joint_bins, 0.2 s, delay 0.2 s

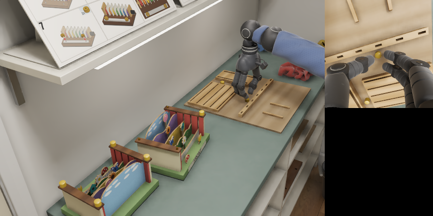R joints 15 25 64 72 -14 -102 -76, 440 -975 876, 0 0 -100, 92 40 0, 18, tips 0 -21 176, 15 20 178, -15 19 177. Torso joints 944. Base. Camera 970 212 1595, -12 -84 -52, -98 19 -7

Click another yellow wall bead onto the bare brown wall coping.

128 128 129 127 128 129 127 30 128 128 128 128 128 128 128 128 128 128 128 128 128
